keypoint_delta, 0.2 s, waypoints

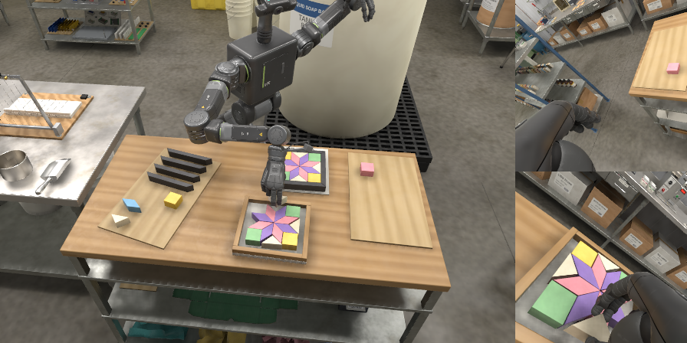R 60 1013 937, 0 100 0, -19 0 -98, 24, tips 15 27 124, 23 66 125, 6 67 125, -10 41 58, -22 41 52. L 399 649 1634, 0 100 0, -67 0 74, 96, tips 15 12 123, 21 -106 124, 4 -106 125, -13 -107 122, -28 -104 102. Base. Camera 1100, -1 69 73, 100 1 0

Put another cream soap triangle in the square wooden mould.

R499517499497500487503500515t500505500i500497499m500497499r501499500l500500500 L500500500501500500501500500 B500500500
